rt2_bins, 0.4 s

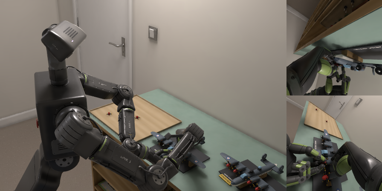R 523 4 74, 4 19 -98, 16 97 19, 0, tips 21 44 80, 17 48 124, 6 44 74, -10 40 66, -22 38 59. L 481 -16 59, 98 18 10, -18 55 81, 3, tips 12 -36 123, 24 -54 124, 6 -55 124, -9 -41 61, -21 -40 55. Base. Camera -28 -1123 969, 28 85 -45, 95 -31 1

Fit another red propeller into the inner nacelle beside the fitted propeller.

0 129 129 137 128 128 128 255 128 128 128 128 128 128 128 128 128 128 128 128 128 128 128 122 125 127 128 129 128 255 128 128 128 128 128 128 128 128 128 128 128 128 128 128 128 129 128 128
